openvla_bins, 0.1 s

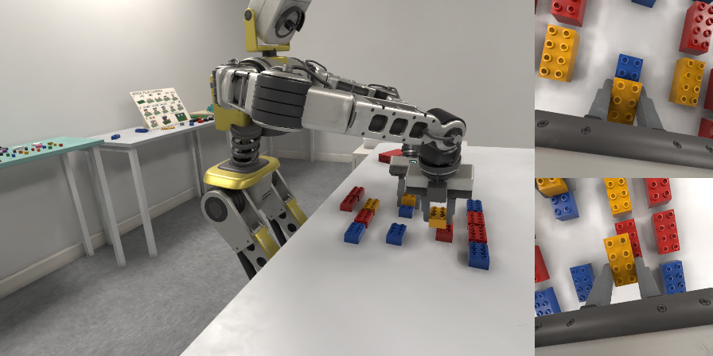R 357 80 680, 27 79 55, 86 6 -51, 31. L 368 67 847, -18 98 -11, -86 -10 49, 31. Base. Camera 373, -7 -95 -31

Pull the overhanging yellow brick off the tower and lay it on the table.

125 137 117 129 127 129 0 128 128 128 128 128 128 50 128 128 128
